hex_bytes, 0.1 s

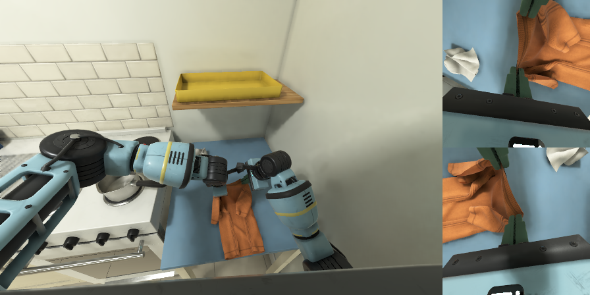R 98 517 389, -34 88 34, -16 -40 90, 1. L -3 518 369, 7 91 41, 14 40 -91, 3. Base. Head -3 40. Camera 1448, 0 64 76, 100 0 0

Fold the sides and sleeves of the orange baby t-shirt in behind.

81C7ED7FB800800800FFF7FE8147F4800800800FFF8217FC7FE800800
